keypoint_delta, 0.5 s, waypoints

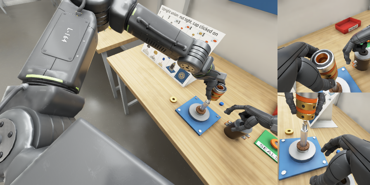R 350 427 185, -42 91 6, 14 0 99, 56, tips 12 5 104, 20 74 106, 6 73 105, -9 34 55, -18 32 50. L 279 362 263, 24 91 -34, -83 0 -56, 35, tips 12 -15 104, 20 -62 105, 4 -62 105, -9 -36 47, -18 -35 43. Base. Camera 529, 0 80 60, 100 0 0

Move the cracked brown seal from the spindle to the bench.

R462445542499499495500499504t500499500i500499500r500500500l500500500 L480484559512499509487499492t502479495i499510498m500510497r500500500l500500500 B500500500
